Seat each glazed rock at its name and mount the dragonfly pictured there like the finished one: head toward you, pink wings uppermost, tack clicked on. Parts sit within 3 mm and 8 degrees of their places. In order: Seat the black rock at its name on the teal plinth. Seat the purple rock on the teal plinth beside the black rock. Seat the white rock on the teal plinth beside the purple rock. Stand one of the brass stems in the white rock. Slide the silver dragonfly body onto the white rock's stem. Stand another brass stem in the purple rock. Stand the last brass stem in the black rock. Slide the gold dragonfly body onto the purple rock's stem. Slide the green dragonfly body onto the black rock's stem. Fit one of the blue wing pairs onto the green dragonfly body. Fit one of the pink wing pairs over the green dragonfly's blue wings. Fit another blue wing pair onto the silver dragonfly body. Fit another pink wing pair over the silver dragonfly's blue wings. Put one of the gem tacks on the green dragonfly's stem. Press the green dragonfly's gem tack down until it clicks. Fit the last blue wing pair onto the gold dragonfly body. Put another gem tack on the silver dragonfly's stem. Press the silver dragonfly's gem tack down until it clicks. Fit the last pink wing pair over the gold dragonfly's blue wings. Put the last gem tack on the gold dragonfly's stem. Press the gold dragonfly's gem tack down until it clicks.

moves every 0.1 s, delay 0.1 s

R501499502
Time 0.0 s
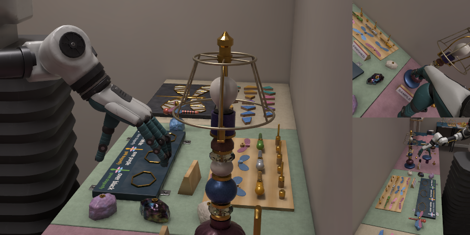C518 R478588462500600500600500497096t515488623i521606624m504606625r487607622l472604602e378537434

hold
Ri501500500r500489501l500498501
Ri502500500m501500500r500458494l502476507
Ri502500500m502500500r502437467l506446496
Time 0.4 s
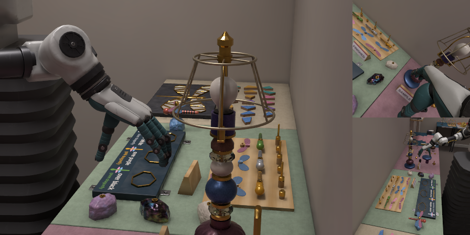C518 R478588462500600500600500497096t515488623i522605624m504606625r487599622l472602603e378537433

Rm502500500r503449447l507439468
Rr502477457l505461455
Rl501489465
Rr500500496l500500486
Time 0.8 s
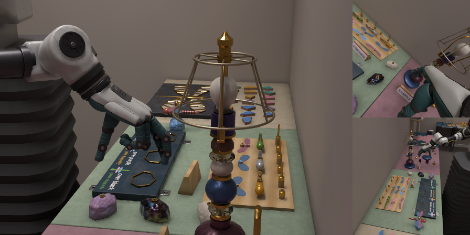C518 R478588462500600500600500497096t515488623i523606624m506606625r490540572l479537570e378537433

Rr500500498l500502495
Rr500500498l500501497 B497500504
Rr500500498 B490500513
Rr500500498l501500498 B481500526
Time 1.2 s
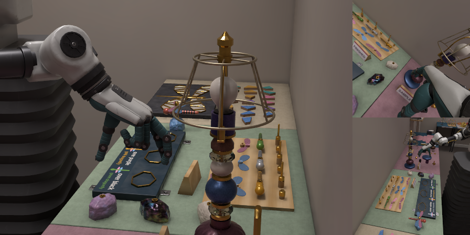C518 R478589464500600500600500499096t515488623i523606624m506606625r490540569l478539561e378537433

Rr500500498 B471500539
B462499550
Rr500501499 B455498560
Rr500501499 B450498567
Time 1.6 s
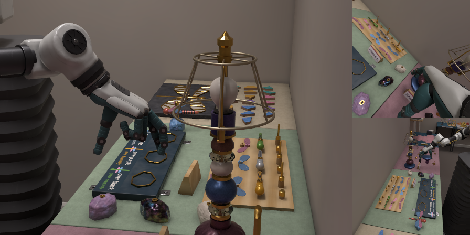C518 R475589475500600500599500511096t515488623i523606624m506606625r490540567l479539560e379536432

B447498572
B445497574
B446497574
B448497571
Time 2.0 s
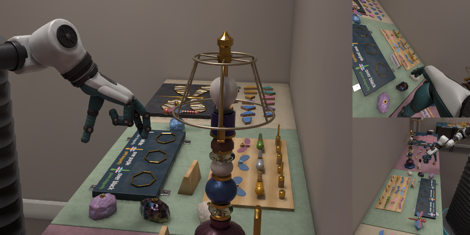C518 R465588493500600500595500533096t515488623i523606624m506606625r490540566l479539560e382537431

B450498568
B456498560
B463499550
B472500538
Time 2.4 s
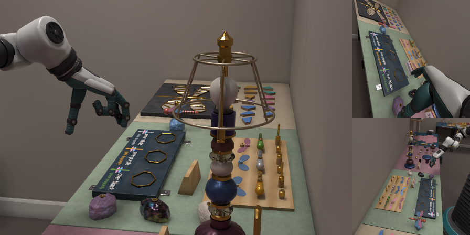C518 R452588508500600500585500552096t515488623i523606624m506606625r490540566l479539560e385537430

B480500527
B490500514
hold
hold
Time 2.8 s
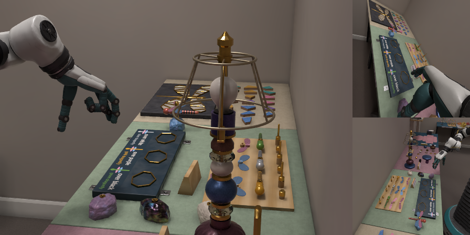C518 R449588511500600501583500556096t515488623i523606624m506606625r490540566l479539560e385537430

B500500500
R502500501
R509503496499501500500
R519507491499502500500
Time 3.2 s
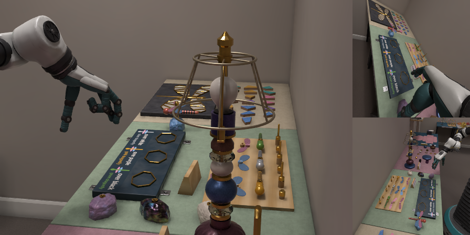C518 R451589511500600500583500556096t515488623i523606624m506606625r490540566l479539560e386537430

R530511487499503499500
R538514482498504499500
R542515478498505500500
R543515476499505500500
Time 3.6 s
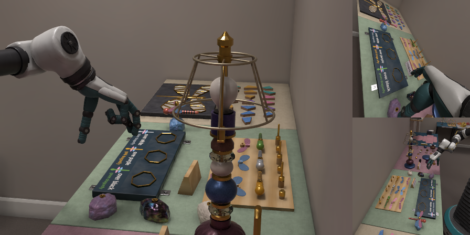C518 R465595503500600498586501551096t515488623i523606624m506606625r490540566l479539560e388541434

R541513475500505499500
R537512476501505499500
R532510478501505500500
R525508482501504500500
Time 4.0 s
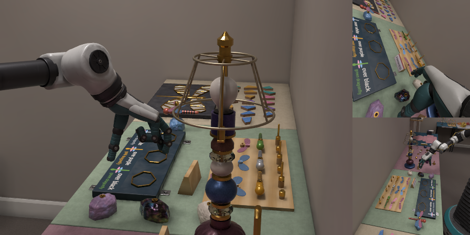C518 R481600493499600499589501545096t515488623i523606624m506606625r490540566l479539560e392544438

R517505488501503499500
R509502494
hold
hold
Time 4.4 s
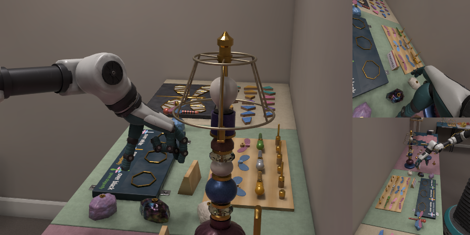C518 R486602489500600500590500543096t515488623i523606624m506606625r490540566l479539560e393545440

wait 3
R498498501
hold
R499497501
hold
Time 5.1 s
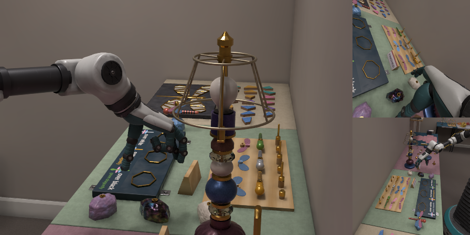C518 R485602489500600500590500543096t515488623i523606624m506606625r490540566l479539560e393545440

hold
hold
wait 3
R499505501t500511501i500485501m500488500
R499513501
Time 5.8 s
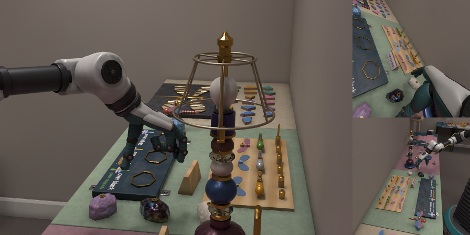C518 R486602489500600500590500543096t515490624i523602625m506604625r490540566l479539560e393546440

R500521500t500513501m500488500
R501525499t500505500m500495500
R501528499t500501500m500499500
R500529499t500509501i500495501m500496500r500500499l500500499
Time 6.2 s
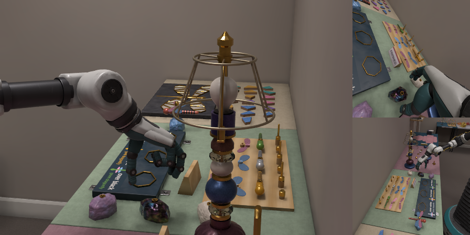C518 R486611489500600500590500543075t515501624i523590625m506592625r490540566l479539560e391551445

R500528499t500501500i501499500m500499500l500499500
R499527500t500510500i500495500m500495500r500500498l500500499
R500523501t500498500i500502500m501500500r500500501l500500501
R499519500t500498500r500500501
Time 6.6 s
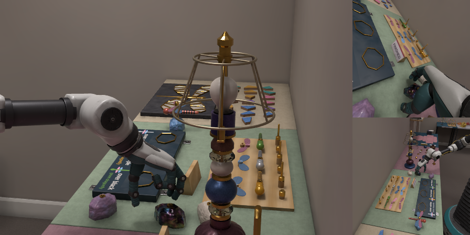C518 R486623488500600500590500543065t515508625i524587626m506589625r490540565l479539559e390558452

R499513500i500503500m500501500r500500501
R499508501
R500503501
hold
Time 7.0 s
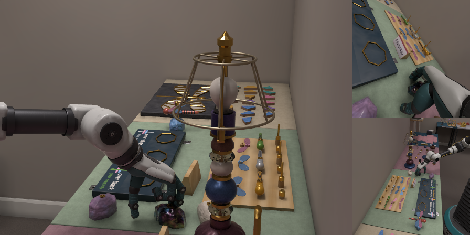C518 R486629488500600500590500543071t515504625i523590626m506590625r490540566l479539560e389562456

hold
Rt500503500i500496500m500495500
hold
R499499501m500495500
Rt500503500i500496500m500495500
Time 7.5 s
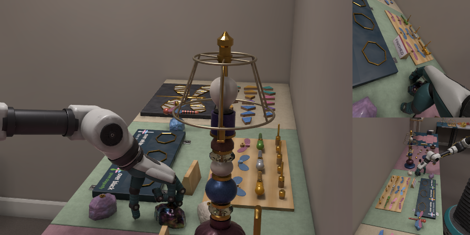C518 R486629488500600500590500543064t515506625i523586626m506586625r490540566l479539560e389562456

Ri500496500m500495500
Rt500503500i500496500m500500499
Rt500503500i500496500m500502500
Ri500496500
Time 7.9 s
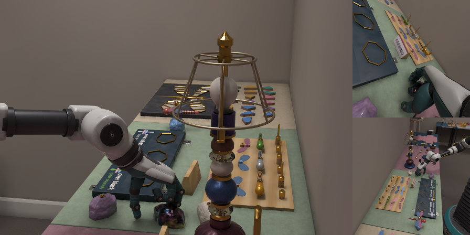C518 R486629488500600500590500543058t515510625i523581626m506584625r490540566l479539560e389562457

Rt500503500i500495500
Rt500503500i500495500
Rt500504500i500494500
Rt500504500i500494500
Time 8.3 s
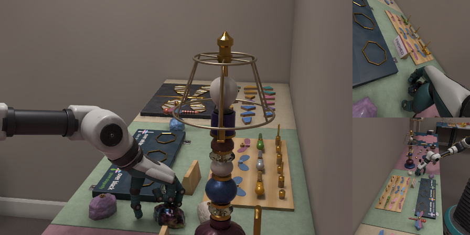C518 R486629488500600500590500543052t515513625i523575626m506585626r490540566l479539560e389562456

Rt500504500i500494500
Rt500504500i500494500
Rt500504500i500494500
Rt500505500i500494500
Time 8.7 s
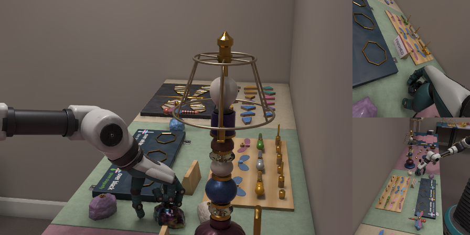C518 R486629488500600500590500543045t515517625i523568626m506585626r490540566l479539560e389562456

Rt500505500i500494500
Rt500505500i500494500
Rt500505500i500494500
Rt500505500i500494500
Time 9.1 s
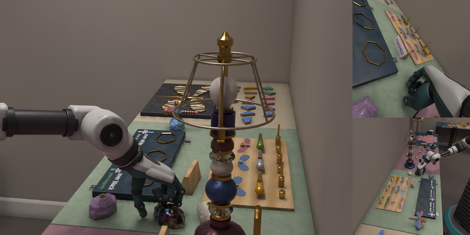C518 R486629488500600500590500543034t515524625i523560626m506585626r490540566l479539560e389562456

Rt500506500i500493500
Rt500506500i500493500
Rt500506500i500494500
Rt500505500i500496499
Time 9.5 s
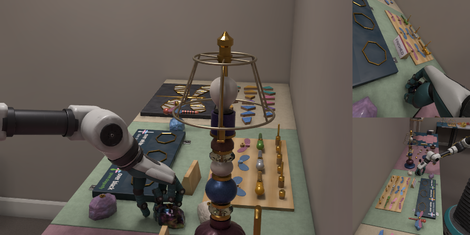C518 R486629488500600500590500543025t515530625i524553626m506585626r490540566l479539560e389562456

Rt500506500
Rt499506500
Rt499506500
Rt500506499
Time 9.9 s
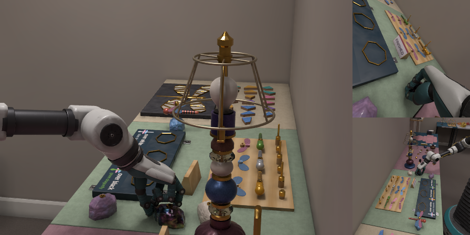C518 R486629488500600500590500543015t515536625i523547624m506585626r490540566l479539560e389562456

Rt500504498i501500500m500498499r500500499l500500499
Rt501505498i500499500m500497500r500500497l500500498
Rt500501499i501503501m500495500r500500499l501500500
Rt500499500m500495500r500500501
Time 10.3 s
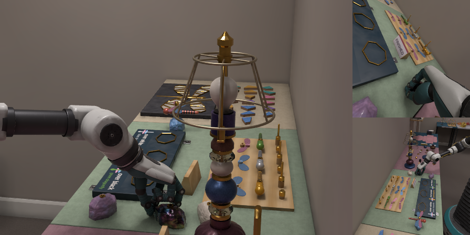C518 R486629488500600500590500543012t515538624i523548625m506582625r490540565l479539559e389562456

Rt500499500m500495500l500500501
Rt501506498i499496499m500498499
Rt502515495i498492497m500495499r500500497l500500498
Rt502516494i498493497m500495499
